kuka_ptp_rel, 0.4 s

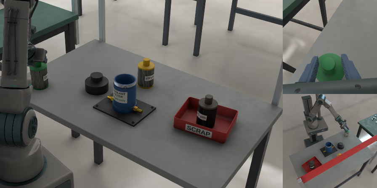R joints -39 23 20 128 -134 26 -37, 404 430 123, 58 49 -66, 64 -77 0, 46. Torso joints 462. Camera -358 -928 959, 59 59 -55, 72 -69 4

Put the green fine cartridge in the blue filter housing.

PTP_REL {A1 0.09, A2 0.51, A3 0.19, A4 0.00, A5 -0.47, A6 0.48, A7 0.41}
